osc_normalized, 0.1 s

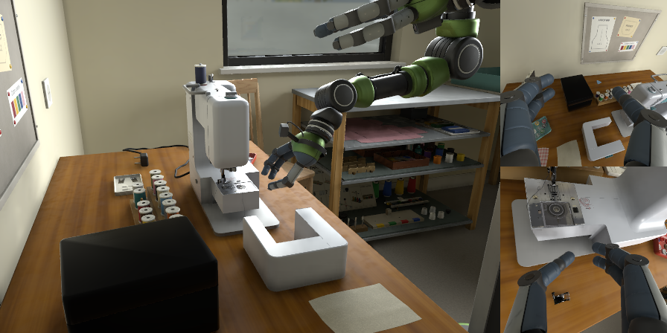R 519 -158 81, 62 -31 -72, -4 -93 36, 26, tips 0 -22 145, 12 21 147, -12 21 147. L 520 190 420, 93 -13 -34, -14 -99 0, 86, tips 0 52 146, 12 -51 146, -12 -51 146. Base. Camera 721 726 433, -16 -93 -34, -99 17 0

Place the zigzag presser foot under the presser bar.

[-0.042, 0.019, -0.035, 0.110, 0.087, -0.190, 0.59, 0.000, 0.000, 0.000, 0.000, 0.000, 0.000, 0.000, 0.000, 0.000, 0.000, 0.000, 0.000, 0.000, 0.000, 0.000, -0.36, 0.000, 0.000, 0.000, 0.000, 0.000, 0.000, 0.000, 0.000, 0.000, 0.000, 0.000, 0.000]
